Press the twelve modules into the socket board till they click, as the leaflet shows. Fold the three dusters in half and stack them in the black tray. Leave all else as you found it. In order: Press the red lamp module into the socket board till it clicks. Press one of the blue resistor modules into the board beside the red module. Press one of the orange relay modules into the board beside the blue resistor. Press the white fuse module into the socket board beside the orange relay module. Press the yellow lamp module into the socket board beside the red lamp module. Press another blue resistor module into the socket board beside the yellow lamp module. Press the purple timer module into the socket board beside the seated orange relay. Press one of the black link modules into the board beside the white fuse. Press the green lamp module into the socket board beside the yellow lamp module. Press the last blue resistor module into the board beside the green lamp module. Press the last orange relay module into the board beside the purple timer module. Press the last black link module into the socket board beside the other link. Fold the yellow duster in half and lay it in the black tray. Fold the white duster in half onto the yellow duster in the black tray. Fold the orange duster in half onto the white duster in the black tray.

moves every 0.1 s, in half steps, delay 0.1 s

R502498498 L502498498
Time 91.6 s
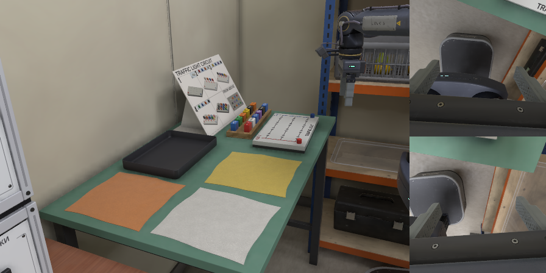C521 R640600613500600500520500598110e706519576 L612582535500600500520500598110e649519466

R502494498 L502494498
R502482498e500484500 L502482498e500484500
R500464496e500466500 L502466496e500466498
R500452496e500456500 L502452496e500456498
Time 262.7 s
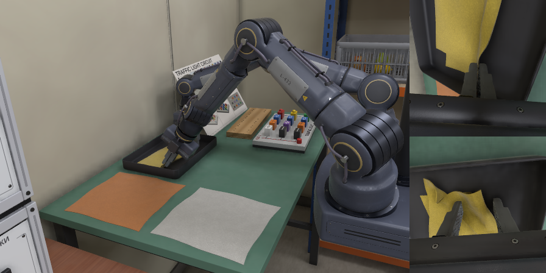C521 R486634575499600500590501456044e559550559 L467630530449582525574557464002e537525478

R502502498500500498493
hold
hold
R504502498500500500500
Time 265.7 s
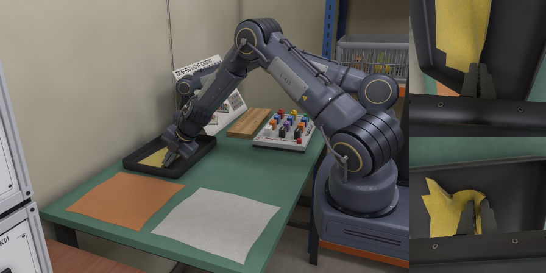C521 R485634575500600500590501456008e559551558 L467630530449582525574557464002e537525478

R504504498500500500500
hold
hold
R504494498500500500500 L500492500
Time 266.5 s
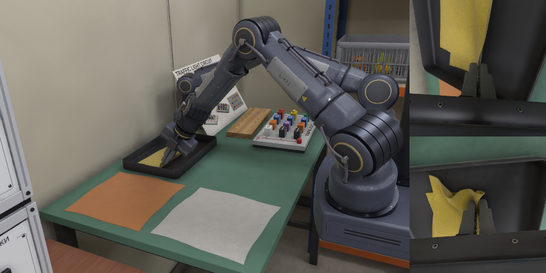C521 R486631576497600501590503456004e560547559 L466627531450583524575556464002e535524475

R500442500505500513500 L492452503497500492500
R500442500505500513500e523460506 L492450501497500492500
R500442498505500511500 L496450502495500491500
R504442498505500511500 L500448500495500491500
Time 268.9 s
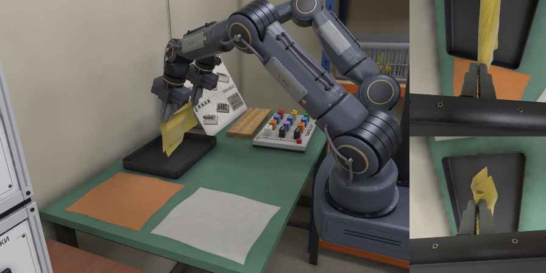C521 R490592573469594515585534459004e583514556 L468592530469594515584534459002e532516460

hold
hold
R506500497 L507500495
R513500495 L511500491
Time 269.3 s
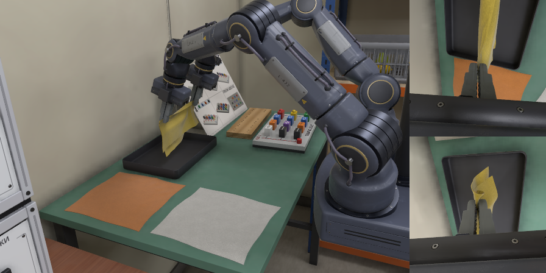C521 R490592573469594515585534459004e583514556 L468592530469594515584534459002e532516460

R519500492 L517500490
R523500490 L521502488
R527502487 L526504485
R534504485 L532504481
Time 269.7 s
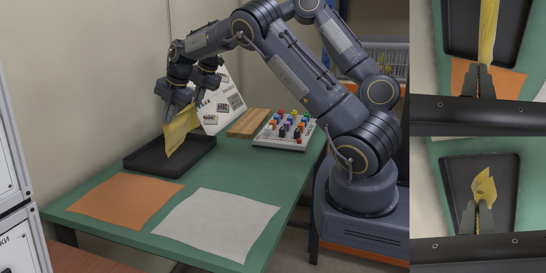C521 R493593572469594515585534459004e586512556 L471593528469594515584535459002e533514458

R538504482 L536504480
R542506478 L542506478
R542506478e526484501 L543508476
R544510478e526486501 L545508474498500498500
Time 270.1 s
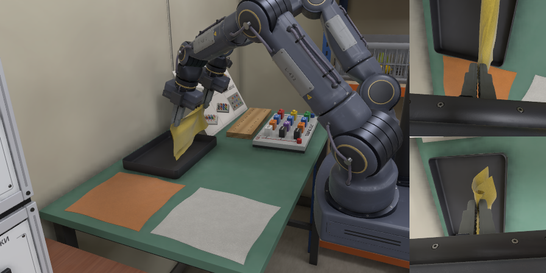C521 R501594568469594515584534459004e591507554 L479594524469594516584535459002e537510454

R544516478500502498500e522488498 L545514476
R542522478e515490495 L540522478498500498500
R534530481498500498500e506496499 L534532481
R530538485 L528540485498500498500
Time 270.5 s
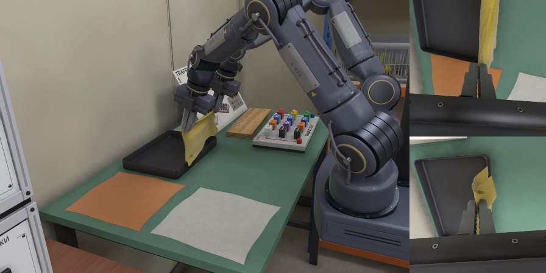C521 R511598563470594515584534458004e597504554 L488598519470594515585533459002e541506451

R525544489498500498500 L524544486498500498500
R525544489 L524544486498500498500
R527540489500500498500 L527540487498500498500
R532538485500500496500 L532538483498500498500
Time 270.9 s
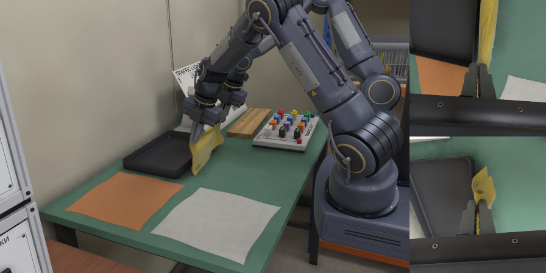C521 R515606561471595514585532458004e596505554 L492606517471595514585532458002e541506452

R534534483 L534534481498500498500
R536530482498500498500 L536532482
R540530482498500498500 L538530482498500498500
R540528482 L538530480498500498500
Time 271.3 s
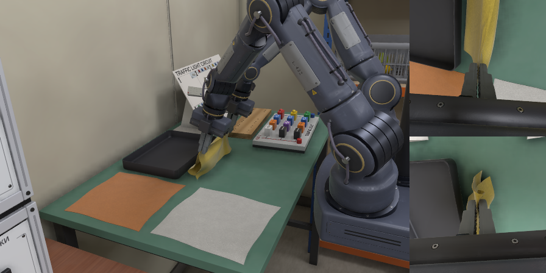C521 R521614558473595513586530458004e595504552 L499614514473595513585530458002e542506454

R540528480498500498500 L540528478
R540524480 L540526478498500498500
R542524480 L540524478498500496500
R542524480500500498500 L542524478
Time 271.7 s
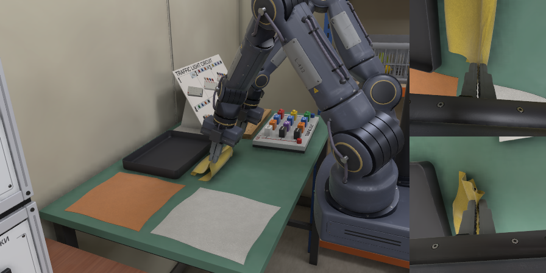C521 R530620554474596512586529458004e595503550 L507620510474596513586529458002e544505455

R542524480 L542524478
R542522480498500496500 L542524478498500498500
R542520480 L540522478
R540522482e491498485 L540522480498500498500
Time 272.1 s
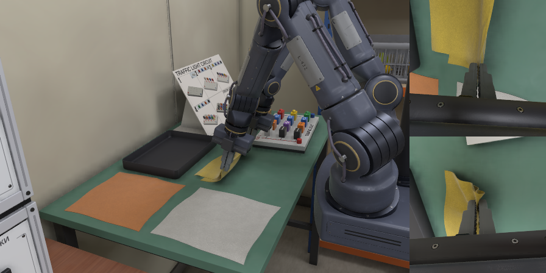C521 R538625550475596512587527458004e594502546 L516625506476596512586527458002e547504458

R536520482e488498479 L534518481
R532518485e485498470 L532516483
R527514487e486498464 L525514487
R523512488e486498464 L523512488
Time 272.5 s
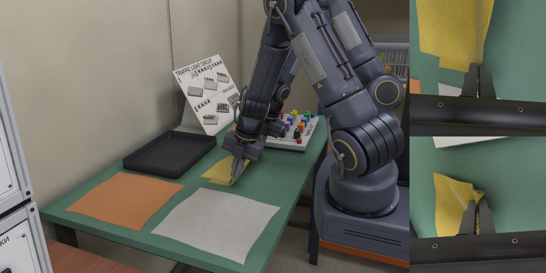C521 R545630546476596511587526458004e592502541 L523629502477597512587526457002e551504462

R517508492e489500471 L517508490
R513506493e490500479 L513506491
R508502497e495500487
Re498500496 L504502496
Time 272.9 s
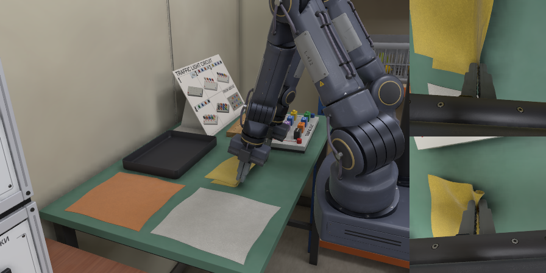C521 R549632544476596511587526458004e589501534 L527632500477597512587526457002e555504465

hold
hold
hold
R502498500500500500526 L500500498500500500528
hold
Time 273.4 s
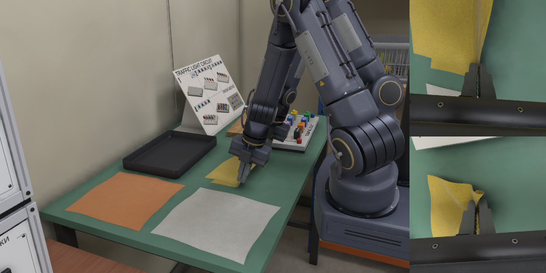C521 R549632544476596511587526458004e589501534 L527632500477597512587526457002e555504465

hold
hold
hold
L502498500
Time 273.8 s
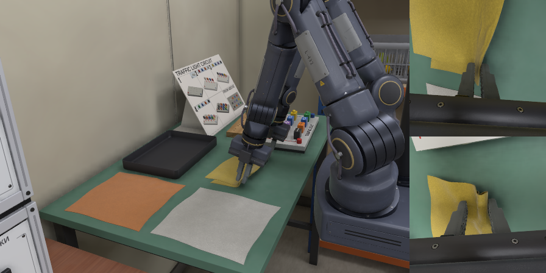C521 R549632545476597511587526458030e590501535 L527632500477596512587526457016e555504465

hold
hold
R502496498 L502494498
R504490496 L504486498
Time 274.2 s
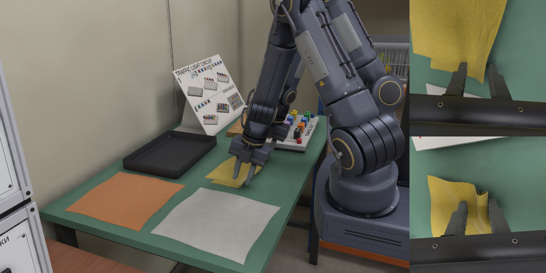C521 R549632545476596511587526458030e590501535 L527632500477597512587526457030e555503464

R506482497 L506476497
R507472495 L509466495
R506466497500500498500 L502458500498500498500
R504462500499500494500 L491456507497500494500
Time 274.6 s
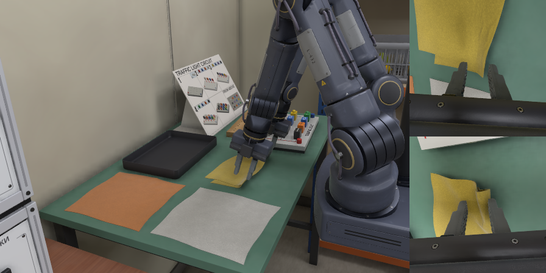C521 R550626544477597511587526458030e597499538 L528625500477597511587526457030e555500457

R497464508495500489504 L478464514495500491504
R490466515493500487500 L466474521495500489500
R484476520493500487508 L461486524495500487508
R477486524493500487500 L457492526495500487500
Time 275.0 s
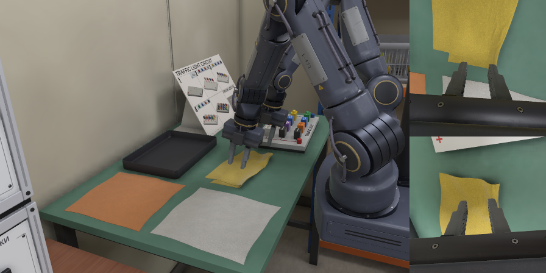C521 R548620547485599507589517457038e604499548 L521619504485598508588517456038e546502451

R475496526493500489504 L459498526493500487504
R473502527495500489500 L457504526493500487500
R475506526495500487503 L459508524495500487503
R475510524495500487500 L459512524495500489500
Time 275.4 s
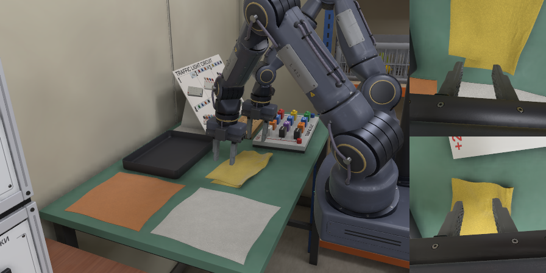C521 R544620552492600504590509456045e601502552 L513620509493600503589508456045e540507453

R477512524495500489500 L462514522495500489500
R479514524497500492500 L466514521497500492500
R482512518 L470512517498500496500
R487508511498500498500 L478508514
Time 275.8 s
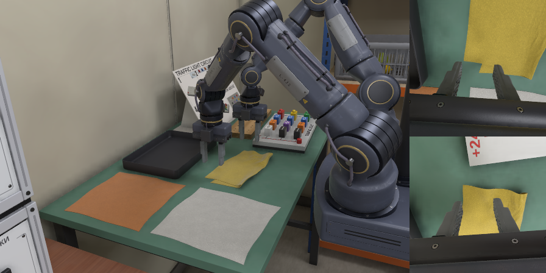C521 R538623558500600500590500456045e593508556 L505623514500600500590500456045e531516458

R493504507 L487504509
R498502504
hold
L500498498
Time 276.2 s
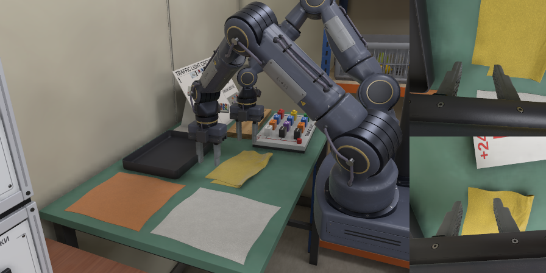C521 R537624559500600500590500456045e592509557 L503624516500600500590500456045e530518459

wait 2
L502500500500496500500
R502498498500500500503 L502500500500490500503
R502500498 L502500500500486500500
R504500498500502500505 L502500500500482500504
